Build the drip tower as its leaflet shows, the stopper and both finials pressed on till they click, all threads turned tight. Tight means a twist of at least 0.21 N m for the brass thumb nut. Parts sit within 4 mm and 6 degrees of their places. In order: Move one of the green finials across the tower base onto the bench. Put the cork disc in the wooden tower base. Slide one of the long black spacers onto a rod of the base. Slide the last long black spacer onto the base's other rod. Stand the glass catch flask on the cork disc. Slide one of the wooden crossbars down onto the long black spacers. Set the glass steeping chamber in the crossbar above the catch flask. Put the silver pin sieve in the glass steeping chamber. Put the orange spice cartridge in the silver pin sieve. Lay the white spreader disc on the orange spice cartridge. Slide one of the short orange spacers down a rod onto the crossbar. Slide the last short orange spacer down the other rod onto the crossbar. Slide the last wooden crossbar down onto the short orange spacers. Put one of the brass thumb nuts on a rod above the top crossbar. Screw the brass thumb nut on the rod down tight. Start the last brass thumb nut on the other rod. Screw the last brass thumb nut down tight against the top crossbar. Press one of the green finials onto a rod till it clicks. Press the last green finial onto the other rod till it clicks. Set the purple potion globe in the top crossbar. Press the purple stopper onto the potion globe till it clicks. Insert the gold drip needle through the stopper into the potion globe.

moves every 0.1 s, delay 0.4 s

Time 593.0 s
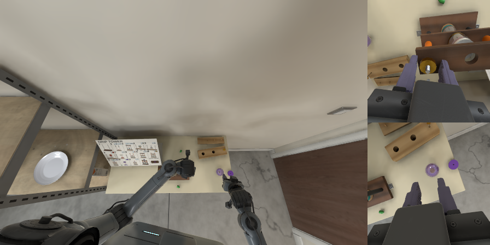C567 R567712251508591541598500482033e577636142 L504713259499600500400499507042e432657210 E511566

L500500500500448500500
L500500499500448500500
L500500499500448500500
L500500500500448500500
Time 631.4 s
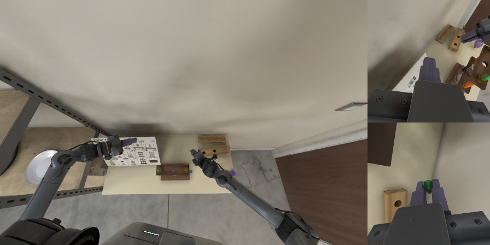C566 R516710286462573556457432559015e602635202 L434666295575550542549500413000e374619192 E511566

R496486489512488492500
R496486489512489492500
R496485490512489492500
R496486489512489492500
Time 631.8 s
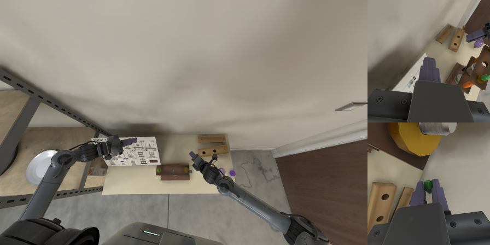C566 R514703282458568561440429537015e606633200 L434666295575550542549500413000e374619192 E511566

R496486489513489491500
R495486489513490491500
R495486489512490491500
R495487489512490491500
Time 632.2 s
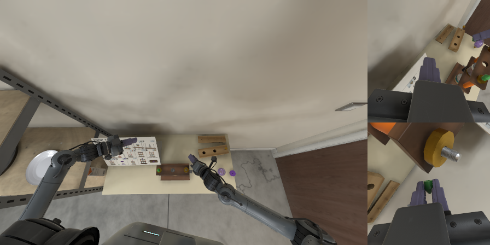C566 R512698277456562565428432516015e609631199 L434666295575550542549500413000e374619192 E511566

R495486489513491491500
R496487488513491491500
R495487488513491490500
R496487488513492490500
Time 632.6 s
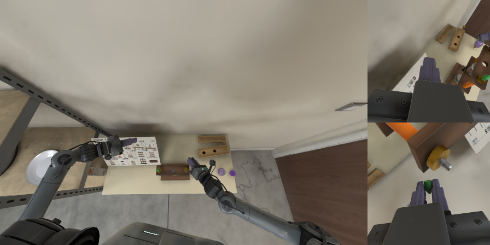C566 R510691272453555569418444488015e611629196 L434666295575550542549500413000e374619192 E511566

R494487487514492491500
R494488487514492490500
R494489487513493490500
R494491487513493490500
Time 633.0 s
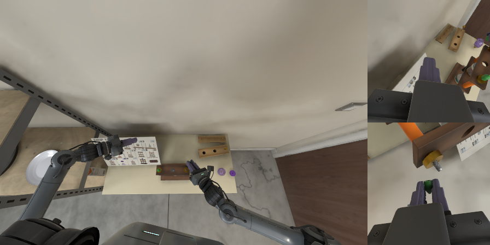C566 R509686267451549572414459469015e612629194 L434666295575550542549500413000e374619192 E511566

R495496488511494492500
R496501491508496494500
R497507495507497494500
R499511498506497495500
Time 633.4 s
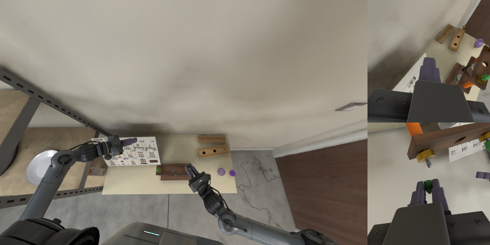C566 R506680261449540576414482451015e611629191 L434666295575550542549500413000e374619192 E511566

R500508499504498497500
R500503500
hold
hold
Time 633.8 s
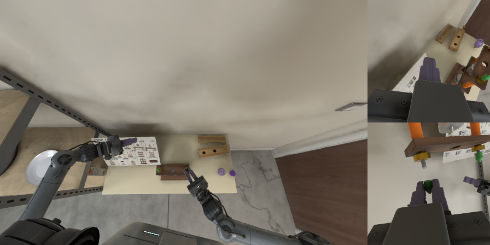C566 R504680257448536577417496445015e610631190 L434666295575550542549500413000e374619192 E511566

R500503501500500501500
R499507501
R499508501
R500507500
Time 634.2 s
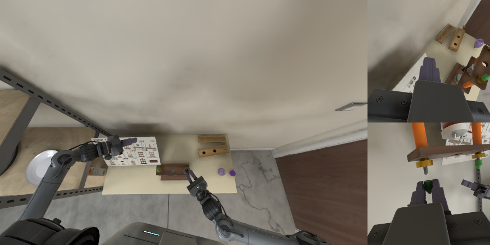C566 R504683257447535578417501444015e609631190 L434666295575550542549500413000e374619192 E511566

R501506500
R500506500500500500500
hold
hold
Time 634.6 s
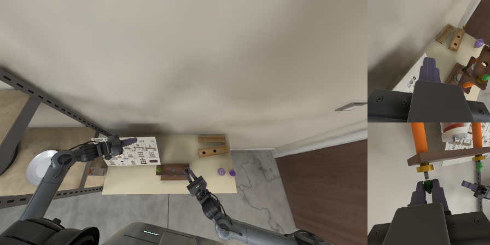C566 R504685258447534578417500444015e608632190 L434666295575550542549500413000e374619192 E511566

hold
R500503500
R500506500
R500507499
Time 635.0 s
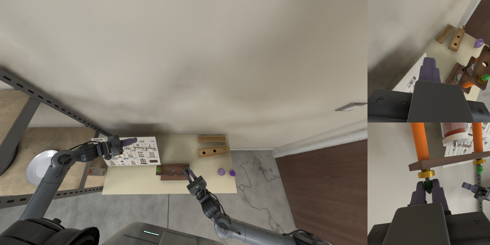C566 R504687258447534578417500444015e608632190 L434666295575550542549500413000e374619192 E511566

R500509499
R500509499
hold
hold
R501506499
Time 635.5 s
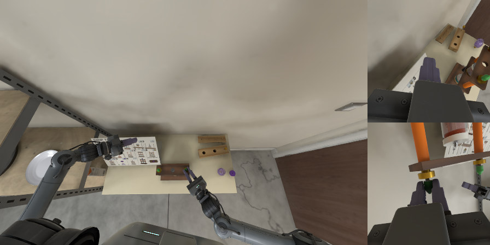C566 R504687258447532578417500444016e607633190 L434666295575550542549500413000e374619192 E511566

R501503499
R501501499e502499504
R500498499
hold
L500500499
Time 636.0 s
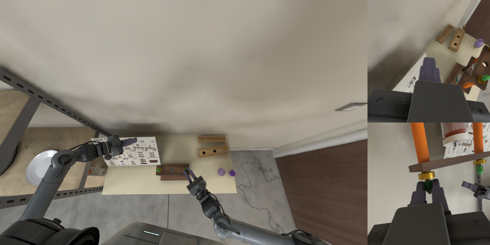C566 R504688258446532578417500444015e607633190 L434666295575550542549500413000e374620192 E511566

hold
hold
R501498499500500501514
hold
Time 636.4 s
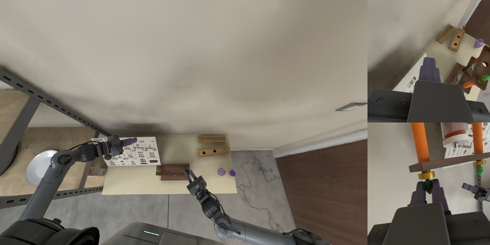C566 R504687258447534578417500444015e608632191 L434666295575550542549500413000e374619192 E511566

hold
hold
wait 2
R501499499500500500540
R507496491499500499540
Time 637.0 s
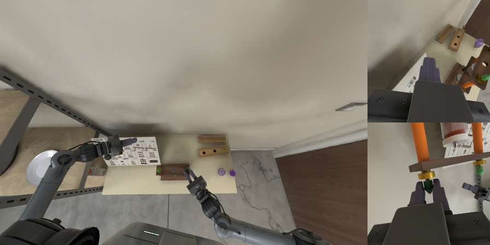C566 R504687258447534578417499444030e608632191 L434666295575550542549500413000e374619192 E511566

R515495483497500498534
R525503485493499494500
R532512492488498491500
R534518499485497490500
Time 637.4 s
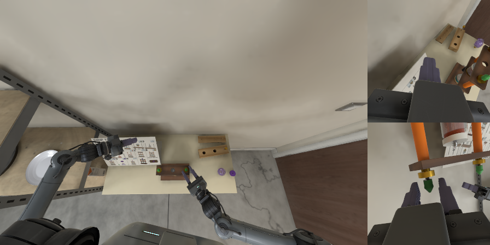C566 R505687257447534578417499444051e609631190 L434666295575550542549500413000e374619192 E511566

R534522501485497490500
R534523503485497489500
R533523503485497489500
R534523503486497489500
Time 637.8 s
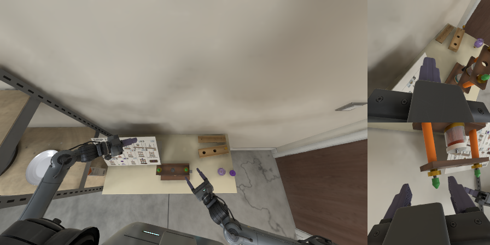C566 R514688252449546573418500442070e617624188 L434666295575550542549500413000e374619192 E511566

R534524503486497489500
R534524503485497488500
R533523504485498488500
R534523503485498488500
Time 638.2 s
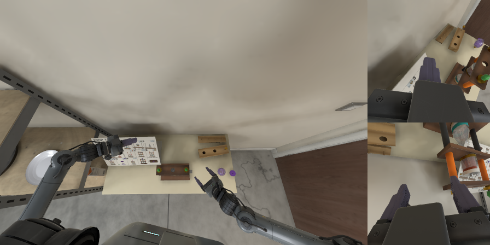C566 R531699253457571555421500439078e626613194 L434666295575550542549500413000e374619192 E511566

R534522503486497488500
R534521503486497488500e496499524
R534521503485497488500
R534522504486497488500
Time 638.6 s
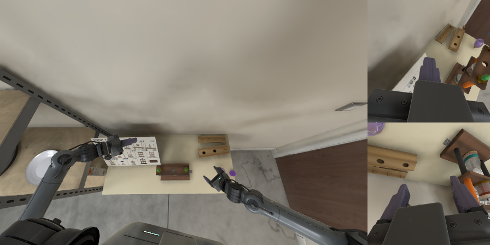C566 R546710254469588537423500436078e628609201 L434666295575550542549500413000e374619192 E511566

R531523503486497488500
R524522501488497489500
R516518501491498491500
R508511499495499495500
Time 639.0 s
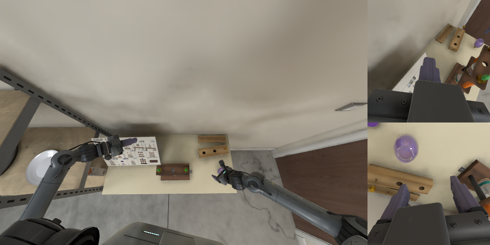C566 R560718256483597519426500433078e627609208 L434666295575550542549500413000e374619192 E511566

R502504500498500498500
hold
hold
R499510500
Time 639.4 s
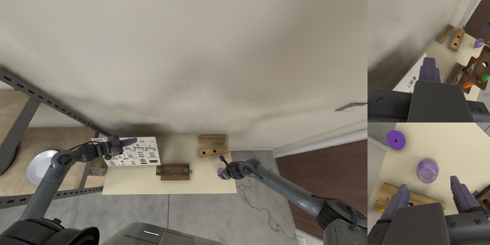C566 R571727257498600502428500430078e621613218 L434666295575550543549500413000e374619192 E511566

R499520500
R498525499
R499526500
R500527500
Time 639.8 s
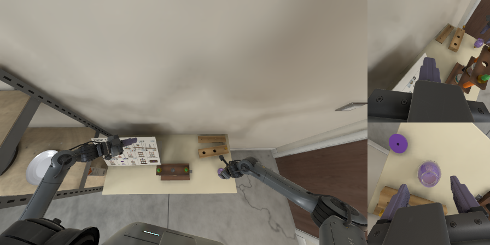C566 R571728257500600500428500430078e620614219 L434666295575550542549500413000e374619192 E511566

R500525500
R500519500
R500513500
hold
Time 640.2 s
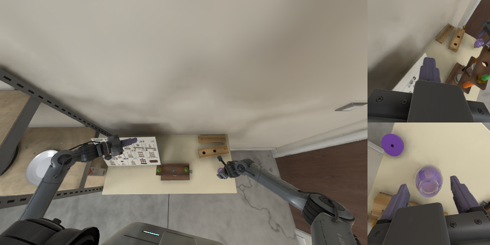C566 R571740257500600500428500430078e613620220 L434666295575550542549500413000e374619192 E511566

R500502500
R500500500
R500500500500500500460
R500500500500500500460
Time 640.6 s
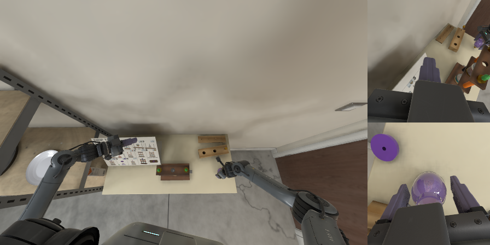C566 R571748257500600500428500430078e610623221 L434666295575550542549500413000e374619192 E511566

R500500500500500500460
hold
R500500500500500500460
R500500500500500500490
R500500500500500500490
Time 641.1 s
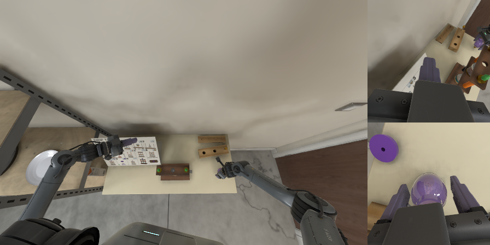C566 R571748257500600500428500430063e610623221 L434666295575550542549500413000e374619192 E511566

R500500500500500500490
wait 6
R500489500500498500500
R498476500500496500500
R492465502500491500500
R483458504500486500500
R474457506500484500500
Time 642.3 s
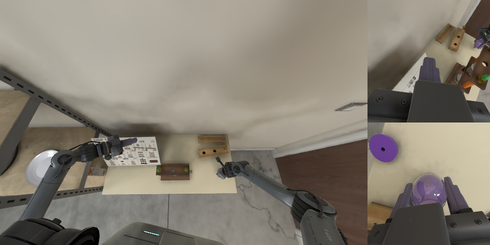C566 R571748257500600500428500430056e610623221 L434666295575550542549500413000e374619192 E511566

R469459508499483500500
R466460509499482500500
R464461511500482500500
R464463511500482500500
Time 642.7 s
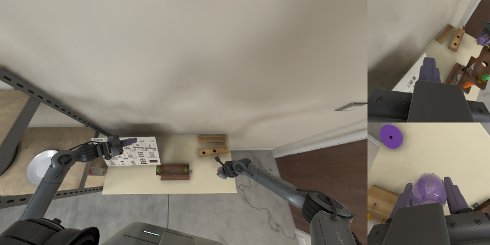C566 R567734257500600500438500421056e616617222 L434666295575550542549500413000e374619192 E511566

R462464511499482500500
R461464511499482500500e476491538
R460464511500483500500e473479546
R460465509500483500500e469469550
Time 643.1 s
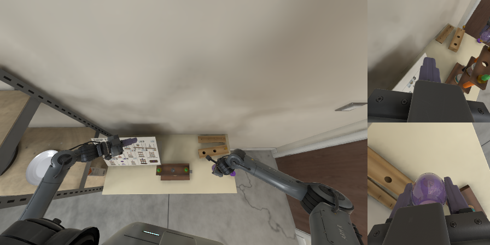C566 R551714262500600501464501407056e612614233 L434666295575550542549500413000e374619192 E511566

R460466508499482500500e464463549
R458468506499482499500e459462545
R457470503500483500500e456458540
R454473499500483500500e451457535
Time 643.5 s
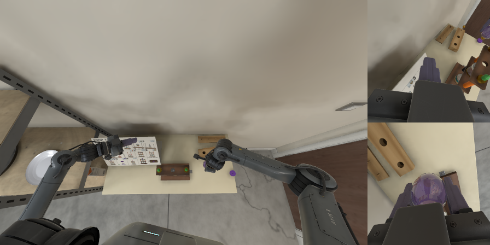C566 R534698266499600501490501400056e600605252 L434666295575550542549500413000e374619192 E511566

R454476495500482500500e445456529
R452481490500482500500e445466520
R452487485499483500500e447485510
R454497480499483500500e452498504
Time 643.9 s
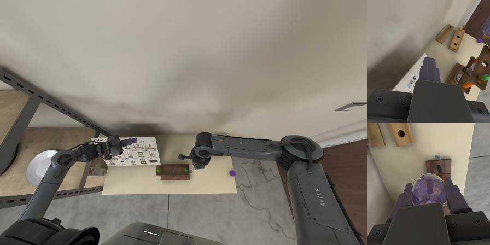C566 R515684268500600500517500402056e580587269 L434666295575550542549500413000e374620192 E511566

R460506478500484501500
R474513483500489501500
R488515492500493500500
R496510498
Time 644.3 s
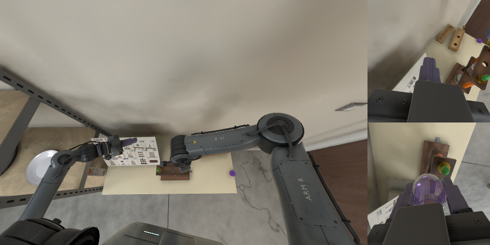C566 R497677264501600500540500408056e562578275 L434666295575550542549500413000e374619192 E511566

hold
hold
R501500500
hold
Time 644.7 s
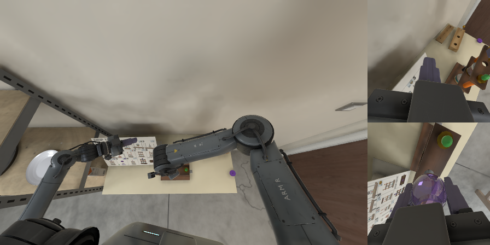C566 R485682257500600500556500417056e549582274 L434666295575550542549500413000e374619192 E511566

hold
R500507499500500501500
R500514499
R500517499
R500515500
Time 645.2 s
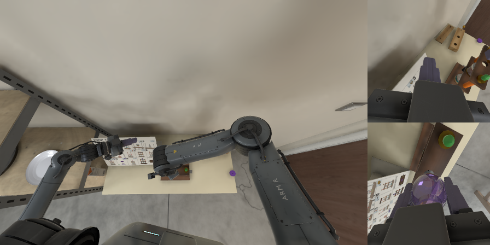C566 R485683257500600500556500417056e548582274 L434666295575550542549500413000e374619192 E511566

R500512500
R500509500
R500505500
hold
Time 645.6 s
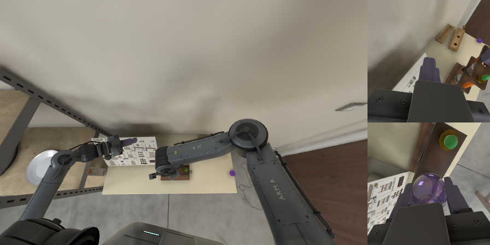C566 R485689256500600500556500417056e548585273 L434666295575550542549500413000e374619192 E511566

hold
R500501500500500500515
hold
hold
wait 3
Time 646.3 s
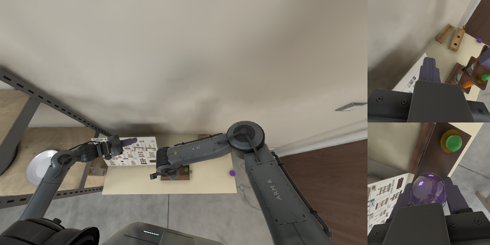C566 R485692256500600500556500417056e548588272 L434666295575550542549500413000e374619192 E511566

R500493500
R500482500
R501472501500501500493
R503467501500503500500
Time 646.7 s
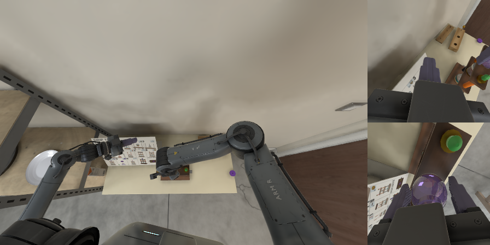C566 R485692256500600500556500417071e548588272 L434666295575550542549500413000e374619192 E511566

R513472504501506499500
R529484508501510497500e519481504
R541498510501513496500e525482503
R548508510501515496500e531492500
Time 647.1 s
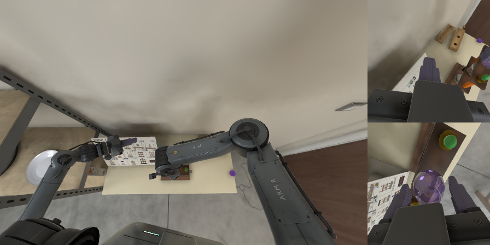C566 R485685256499600500556500417071e549584274 L434666295575550542549500413000e374619192 E511566

R551515508501516496500e536502497
R551519505501516496500e537507495
R549521504501515496500e538513492
R549522502501515496500e538516489
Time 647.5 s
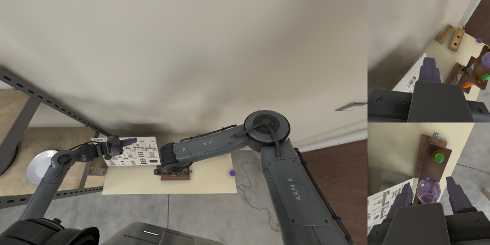C566 R499678260504600502541500409064e561575275 L434666295575550542549500413000e374619192 E511566

R550523501501516496500e536514487
R549524500501516496500e533510487
R549525500500516496500
R548525500500516496500
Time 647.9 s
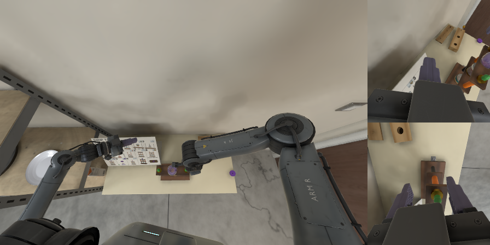C566 R521687263510600502518500402064e578580272 L434666295575550542549500413000e374619192 E511566

R547525500500515496500e529514482
R546526499499515496500e531521476
R546527498499516496500e529522474
R546528497499516496500e522517478
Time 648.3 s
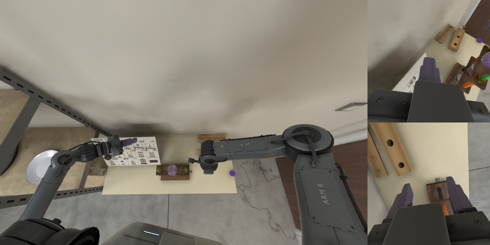C566 R542697263516599499493500400064e592585266 L434666295575550542549500413000e374619192 E511566

R544530497499515496500
R542532497499515496500
R540535496499516497500
R538537495498516497500e504524482
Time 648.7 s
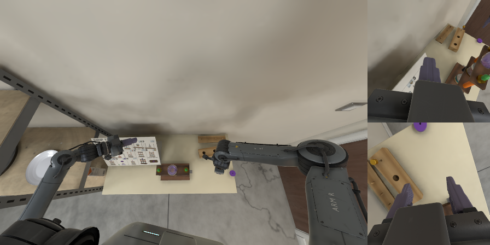C566 R563709262521598493470500405064e604593256 L434666295575550542549500413000e374619192 E511566

R533539494498515497500e498529483
R528542491498515497500
R521538491498513497500
R513529493499510498500
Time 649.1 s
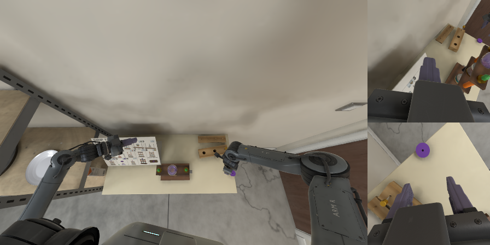C566 R581724261524596485448500415064e607601249 L434666295575550542549500413000e374619192 E511566

R505518496500506499500
R502507498
R500501500500501500500
hold
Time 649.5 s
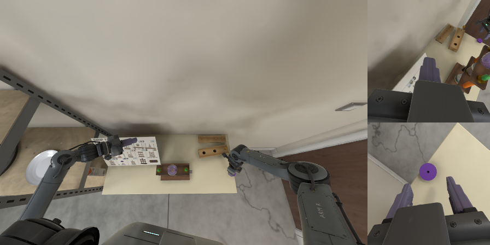C566 R593741257524594477431500427064e601613245 L434666295575550542549500413000e374619192 E511566

hold
R503508498
R505517496
R505521495
